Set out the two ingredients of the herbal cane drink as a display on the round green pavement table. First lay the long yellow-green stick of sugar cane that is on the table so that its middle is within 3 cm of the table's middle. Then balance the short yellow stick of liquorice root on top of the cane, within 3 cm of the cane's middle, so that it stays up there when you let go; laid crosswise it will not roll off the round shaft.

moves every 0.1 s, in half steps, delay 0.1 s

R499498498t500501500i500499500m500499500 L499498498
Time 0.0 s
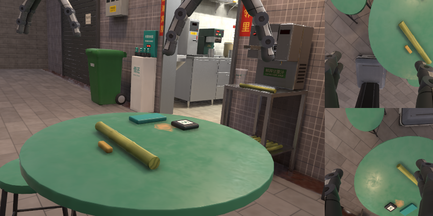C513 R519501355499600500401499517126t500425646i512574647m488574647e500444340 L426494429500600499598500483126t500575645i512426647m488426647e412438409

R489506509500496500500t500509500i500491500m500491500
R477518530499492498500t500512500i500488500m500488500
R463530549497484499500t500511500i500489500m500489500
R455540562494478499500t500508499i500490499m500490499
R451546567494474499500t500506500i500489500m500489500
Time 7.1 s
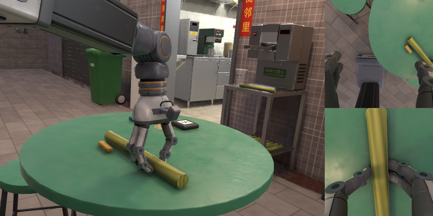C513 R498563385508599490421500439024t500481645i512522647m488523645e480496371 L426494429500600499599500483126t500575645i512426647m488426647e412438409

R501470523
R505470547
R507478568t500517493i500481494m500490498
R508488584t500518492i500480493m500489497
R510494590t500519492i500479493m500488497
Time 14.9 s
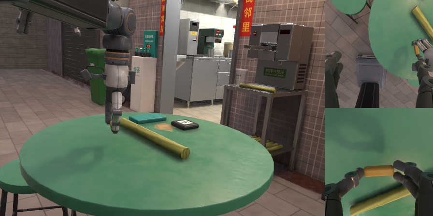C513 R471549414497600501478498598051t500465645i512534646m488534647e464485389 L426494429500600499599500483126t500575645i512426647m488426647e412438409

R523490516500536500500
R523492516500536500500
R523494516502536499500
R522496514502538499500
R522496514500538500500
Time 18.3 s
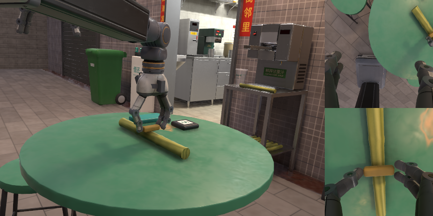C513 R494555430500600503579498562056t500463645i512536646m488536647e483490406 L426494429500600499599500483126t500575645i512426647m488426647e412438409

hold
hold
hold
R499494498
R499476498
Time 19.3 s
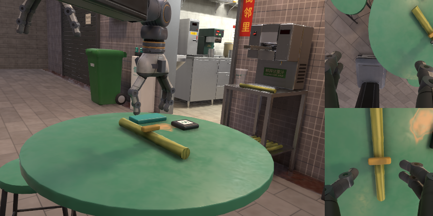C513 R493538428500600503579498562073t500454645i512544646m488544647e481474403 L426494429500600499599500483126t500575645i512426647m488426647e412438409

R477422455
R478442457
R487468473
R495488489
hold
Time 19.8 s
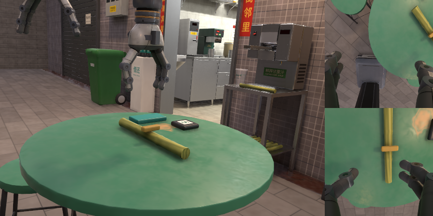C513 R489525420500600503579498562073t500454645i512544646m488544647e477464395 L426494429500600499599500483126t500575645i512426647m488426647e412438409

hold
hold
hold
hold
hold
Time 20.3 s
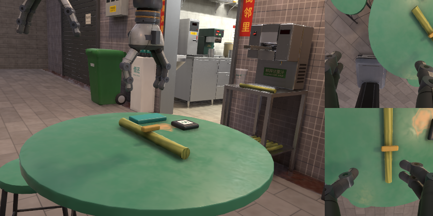C513 R489525420500600503579498562073t500454645i512544646m488544647e478464395 L426494429500600499599500483126t500575645i512426647m488426647e412438409

hold
hold
hold
hold
hold
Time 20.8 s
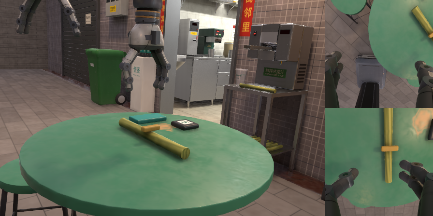C513 R489525420500600503579498562073t500454645i512544646m488544647e478464395 L426494429500600499599500483126t500575645i512426647m488426647e412438409

done
